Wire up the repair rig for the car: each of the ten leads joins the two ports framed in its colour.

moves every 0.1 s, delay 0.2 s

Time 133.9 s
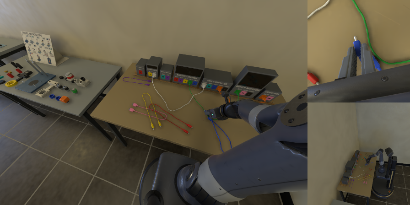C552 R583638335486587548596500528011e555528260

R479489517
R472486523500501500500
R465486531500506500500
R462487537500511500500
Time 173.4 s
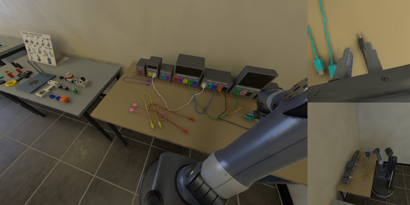C552 R652637308545587478456500410025e576536275

hold
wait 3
R499500501
hold
hold
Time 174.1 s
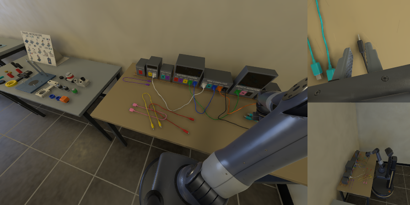C552 R652637308545587478456500410025e576536275

hold
R502508497500501500500
R504517495500502500500
R504520496
R503517498
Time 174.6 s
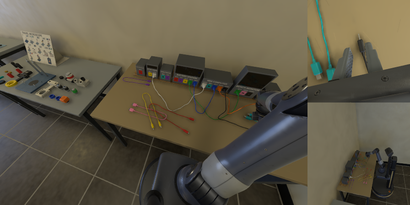C552 R653641307544587477454500411025e578538277

R501512499
R500508499
R499504499
hold
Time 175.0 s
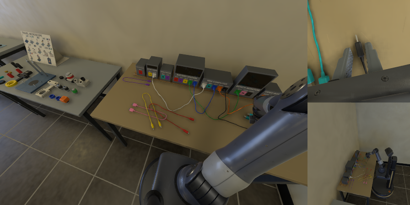C552 R654647307544587477454500411025e581540279

R500500500
R500500500500500500475
hold
hold
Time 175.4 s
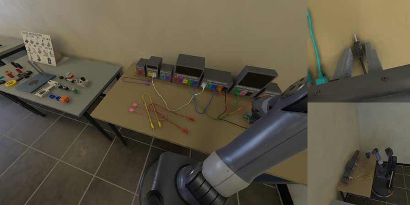C552 R654647307544587477454500411024e581540279

hold
hold
hold
R500498499
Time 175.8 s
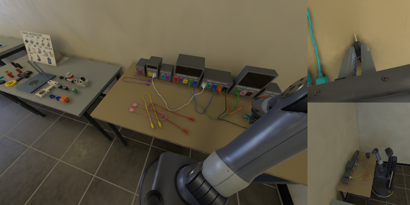C552 R654647307544587477454500411011e581540279

R500493499
R500487500
R500480500
R500477500
R500484499
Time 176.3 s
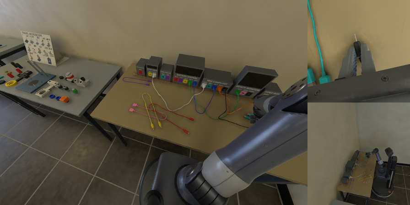C552 R654641307544587477454500411011e579538277

hold
hold
hold
hold
R500492502500499500500
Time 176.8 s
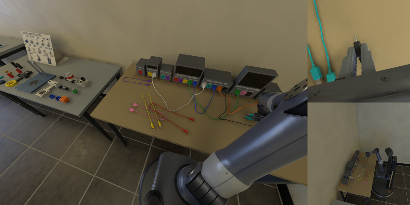C552 R654638307544587477454500411011e577537276

R501482505500497500500
R503471509500490500500
R504464512500481500500
R505459516500475500500
R506458520500471500500
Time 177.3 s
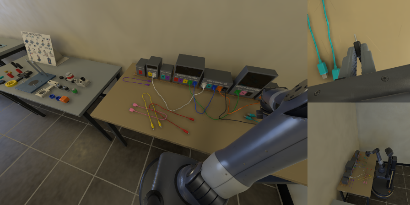C552 R655629310547587482464500407011e573534272

R507461527500469500500
R508467532500468500500
R509478539500468500500
R510490543500469500500
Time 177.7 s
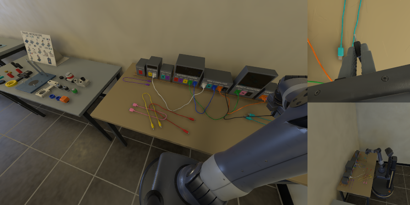C552 R657612320550587503507500400011e569532267

R510506543500468500500
R507521536501468501500
R502534522501468501500
R499541511501468500500
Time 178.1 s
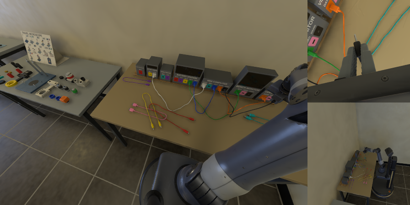C552 R661610338543587526552500415011e576535272

R500541514500468500500
R503536525500469500500
R506530534500474500500
R508523536500480500500
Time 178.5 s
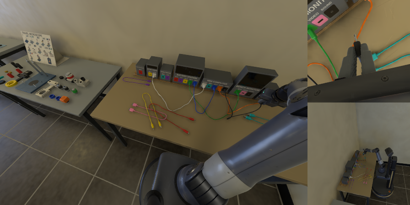C552 R662628348523587544588500453011e587542278

R507515530500489500500
R505508520
R502502511
hold
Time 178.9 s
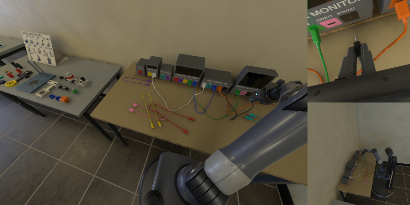C552 R666636361514587548595501470011e596552286

R500499499
hold
hold
hold
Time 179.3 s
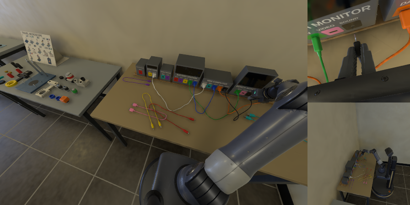C552 R666636362515587548595500470011e596553286

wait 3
R501498503
R502498507499501500500
R501499507
R501499505499500500500
R501499504
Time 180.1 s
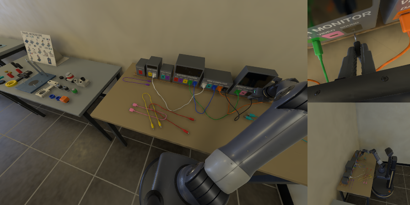C552 R667636364515587547595500469011e596554288

R501499505
R502499509
R504499513501500499500
R504500512502500499500
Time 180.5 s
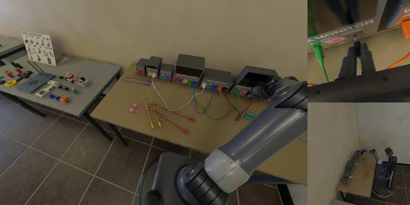C552 R667636367515588546595500469011e597556290

R503500510
hold
hold
R501499503501500499500
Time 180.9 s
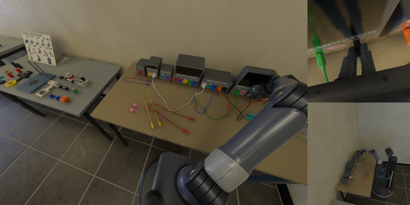C552 R668636370515587546595500469011e598558292

R500499500500500500500
R499499498
R499499497
hold
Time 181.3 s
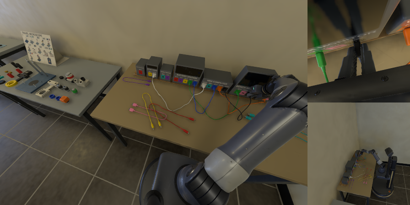C552 R668636369515587546595500469011e598558291

hold
R499499498500500500510
R499499498500500500509
R499499498
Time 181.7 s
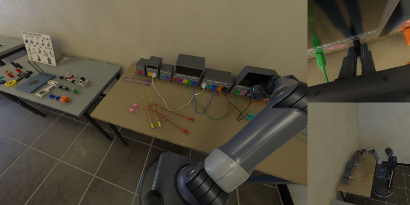C552 R668636369515587547595500469020e598557291

hold
R499495497
R498488494
R496483488500496499500
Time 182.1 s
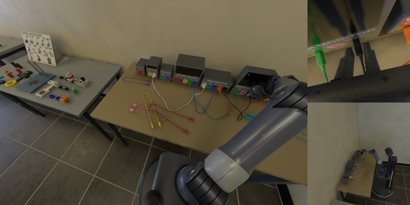C552 R668635368515587546595500469020e598557290

R494481482500489499500
R494484478500482500500
R497490477500474500500
R498497478500470501510
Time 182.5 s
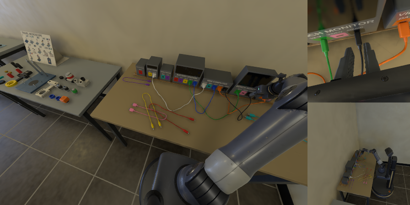C552 R666628361508587548599499484020e596552285

R499499478500469501500
R499499478500469500500
R499499477500469500500
R500500477501469501500
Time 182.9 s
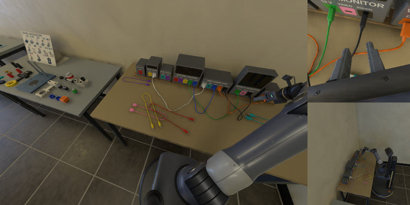C552 R665627352486587547596499529030e603557282

R500501477501468501500
R499503477500469501500
R498505477500469500500
R497509480500471500500
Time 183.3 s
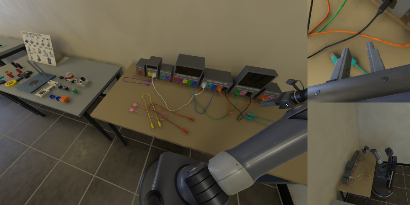C552 R665628341464587534568500574030e612566282

R495512484500473501500
R494515490500479501500
R493516495500487500500
R494512498500494500500
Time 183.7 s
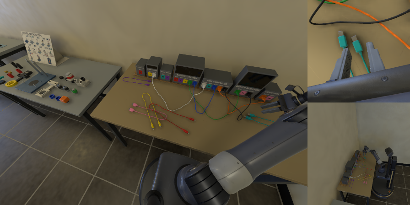C552 R664634335454587519537500593030e616575284

R496505499500498500500
hold
hold
hold
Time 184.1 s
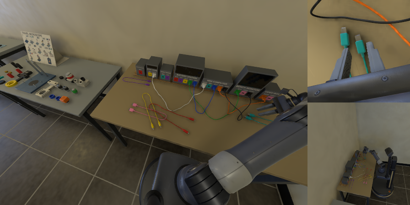C552 R663636335453587517534500594030e616575285

R498508500500499500500
R496517501
R496520501500499500500
R497516500
R498512499
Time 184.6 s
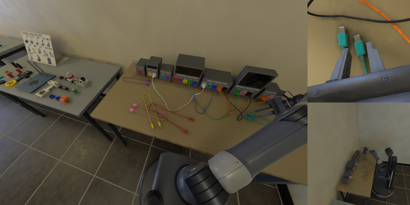C552 R662642335453587517533500594030e617576286

R499508499
R499504500
R499501500
hold
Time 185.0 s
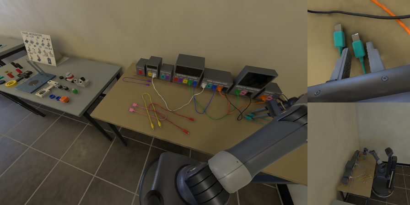C552 R661647335453587516533500594030e617577286

R499499499500500499470
hold
R499499500500500500500
R500499500
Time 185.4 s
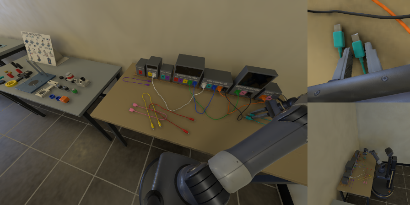C552 R661647335453587516533500594016e617577286

R500498499
R499493499
R499486499
R499479500
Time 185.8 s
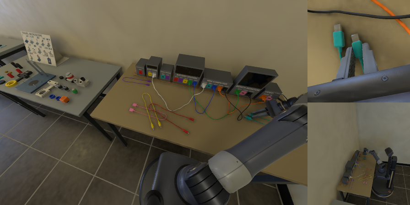C552 R661646335453587516533500594016e617577286

R499477500
R499485499
R500494499
hold
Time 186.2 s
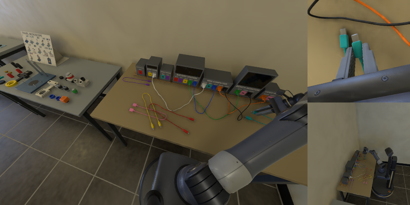C552 R661638335453587516533500594016e616575286

hold
R498492500
R495484501500502500500
R485478506500507500500
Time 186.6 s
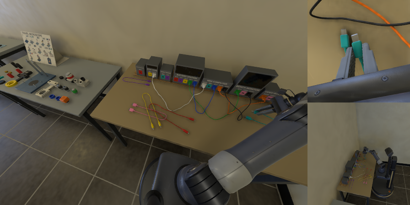C552 R661636335453587517533500594016e615574285

R474477511500514500500
R462481516500521499500
R454488518500526499500
R450494520500529500500
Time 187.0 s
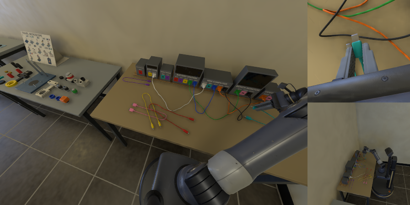C552 R651628340457587525551500586016e605559283

R449497520500530500500
R450499519500529500500
R450499519500529500500
R452500519501529500500
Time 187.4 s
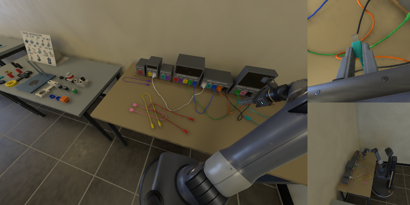C552 R627627350474587543586500552016e585542278

R451500520501530500500
R454500521500529500500
R457502524500529500500
R467507531500528500500
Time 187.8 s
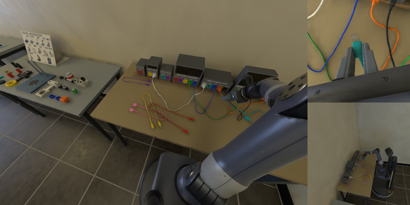C552 R609627358493587550599500515016e567533274

R478511536500526500500
R492514538501521500500
R504515537502515500500
R509513530501508501500
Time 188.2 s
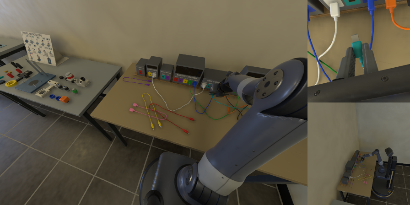C552 R599633375513586549597499475016e562535281

R508508521
R505503510
hold
R500499499
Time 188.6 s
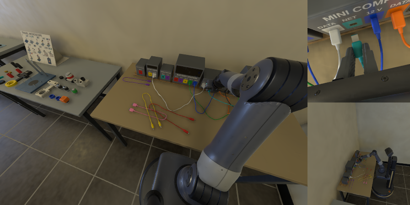C552 R602636383515586548596500471016e565540290

hold
hold
hold
hold
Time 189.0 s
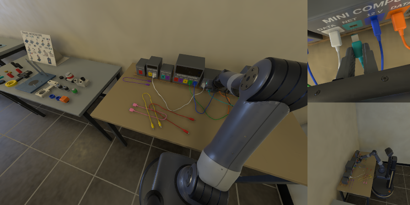C552 R602636383515586548596500471016e565540290

hold
hold
hold
hold
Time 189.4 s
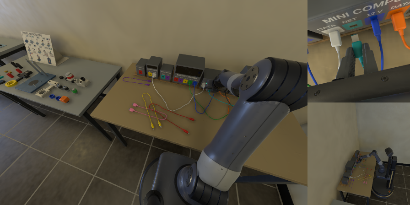C552 R602636383515586548596500471016e565540290

hold
hold
hold
hold
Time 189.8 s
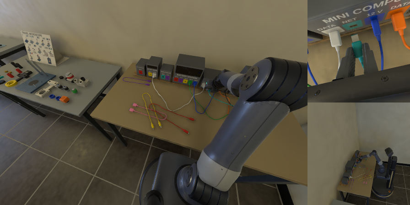C552 R602636383515586548596500471016e565540290

hold
hold
hold
hold
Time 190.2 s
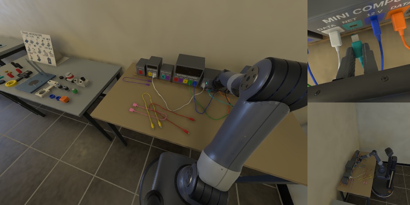C552 R602636383515586548596500471016e565540290

hold
hold
hold
hold
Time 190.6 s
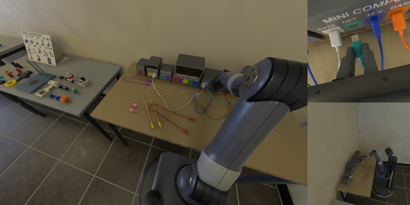C552 R602636383515586548596500471016e565540290

hold
hold
hold
hold
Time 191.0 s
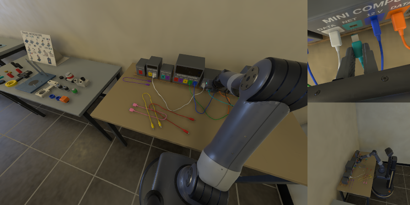C552 R602636383515586548596500471016e565540290

hold
R502499504500501500500
R504499508499502500500
R503499507
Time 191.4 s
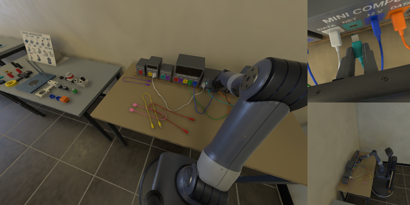C552 R602636384515586548595500470016e565540291

R502499504
R501499503
R502500505
R503500509501500500500
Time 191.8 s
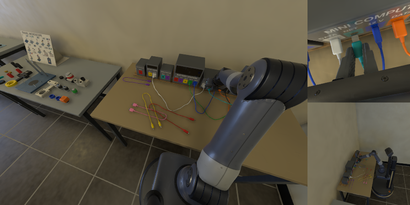C552 R603636386515587547595500469016e565541293

R504499512
R504499512502500499500
R504499511
R503499509
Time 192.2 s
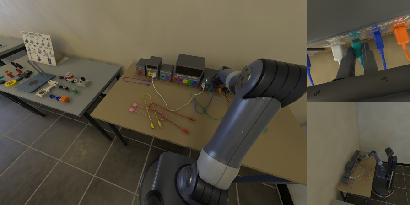C552 R604636390515587547595500469016e566543296

hold
R502499504
R501499501501500500500
R500499499
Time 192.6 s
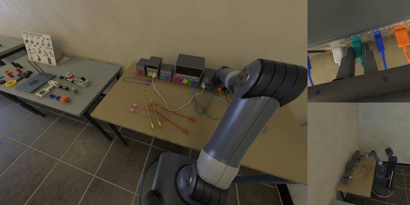C552 R604636390515587547595500469016e566543296

R500499498
R500499498
hold
hold
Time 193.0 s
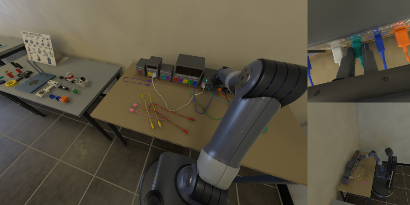C552 R604636390515587548595500469016e566543295

R499499498500500500510
R499499498500500500509
hold
hold
R500495497
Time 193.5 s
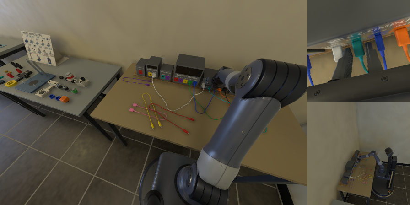C552 R604636389515587548595500469025e566543295

R499488494
R499482486500499500500
R500479475500497500500
R508483464500491500500
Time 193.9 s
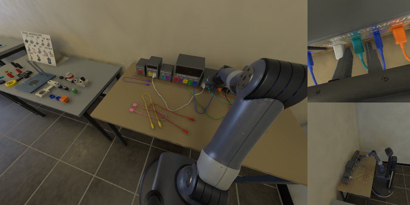C552 R604631385515587548595500470025e565540291

R519490455500483500500
R526496451499478500505
R528498450499475500500
R529500450500474500500
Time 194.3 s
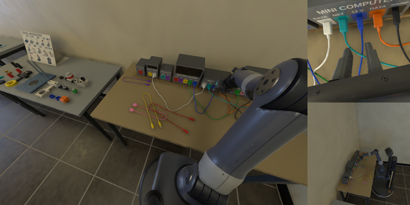C552 R610627369504587550600500492030e567535279

R530500450500474500500
R530500450500474500500
R530500449499474500500
R530501450499474500500
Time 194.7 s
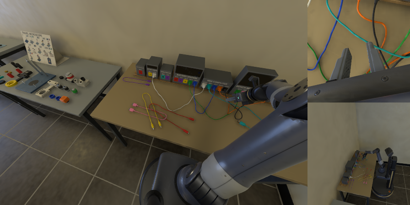C552 R625627344483586548594500534030e575535272

R531502449500474500500
R527507453500477500500
R522515460499481500500
R514520472499487500500
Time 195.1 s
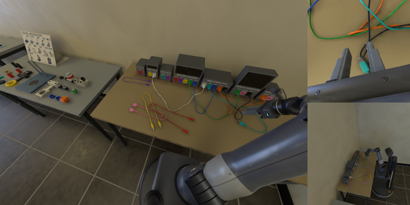C552 R636628326469586540578499562030e587539268

R505521488499494500500
R499515498
hold
R499501500
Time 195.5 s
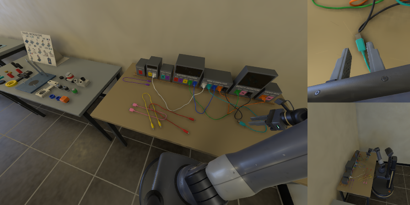C552 R639636318464586535570500571030e594543268

hold
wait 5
R497509503500497500500
R495518506501496500500
R496520505500497500500
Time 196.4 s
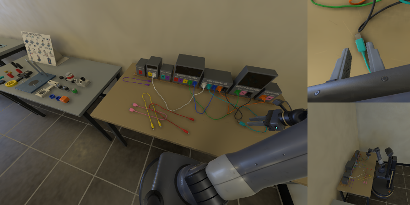C552 R639638319464587535569500572030e594544269

R497517502
R498513500
R499508500
R500504500
